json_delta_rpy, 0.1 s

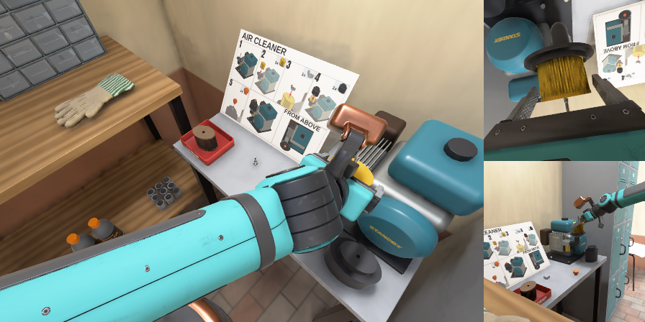R 636 -216 970, 79 -13 -60, 16 99 0, 100. Camera 336 -225 1363, 44 40 -80, 59 -81 -8

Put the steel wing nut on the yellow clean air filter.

{"arm": {"position": {"x": -8.1, "y": 2.5, "z": 12.1}, "rotation": {"roll": 0.2, "pitch": 0.9, "yaw": 0.8}}}
